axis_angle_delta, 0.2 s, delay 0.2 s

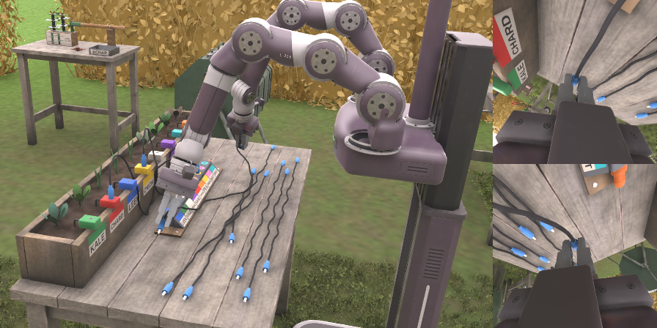R 457 -242 103, 7 -39 -92, 95 -25 17, 12. L 533 314 95, 21 46 -86, -94 -13 -31, 12. Base. Camera 151 1338 716, 16 -91 -39, -98 -20 5

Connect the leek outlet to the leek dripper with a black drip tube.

right position: 1.6 7.2 3.9; rotation: 0.76 -0.46 -0.46 18.1; gripper: 0.7
left position: 1.7 -1.3 3.8; rotation: -0.68 -0.64 0.34 17.0; gripper: 0.6
base: 0.0 0.0 0.0
